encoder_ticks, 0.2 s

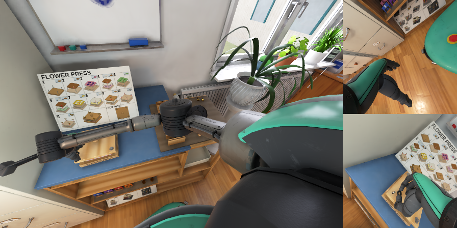R joints 67 2 -86 81 27 -81 78, 485 135 888, -1 -1 -100, 100 6 -1, 4, tips 17 32 107, 18 60 108, 7 44 64, -10 42 58, -22 41 52. L joints -15 39 -54 57 -43 -21 100, 50 375 456, -34 19 -92, -94 -2 34, 96, tips 15 12 123, 21 -106 124, 4 -106 125, -13 -107 122, -28 -104 102. Torso joints 311. Base. Head -33 43. Camera 96 -44 1369, 58 -40 -71, -54 -84 3
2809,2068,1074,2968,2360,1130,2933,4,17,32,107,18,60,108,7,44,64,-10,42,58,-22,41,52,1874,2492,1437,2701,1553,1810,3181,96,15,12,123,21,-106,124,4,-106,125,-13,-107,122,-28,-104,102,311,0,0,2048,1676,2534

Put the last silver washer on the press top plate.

2804,2069,1071,2966,2352,1139,2938,0,17,35,104,19,55,106,7,44,65,-10,42,57,-21,41,53,1874,2492,1437,2701,1552,1810,3182,96,15,12,123,21,-106,124,4,-106,125,-13,-107,122,-28,-104,102,311,0,0,2048,1676,2534
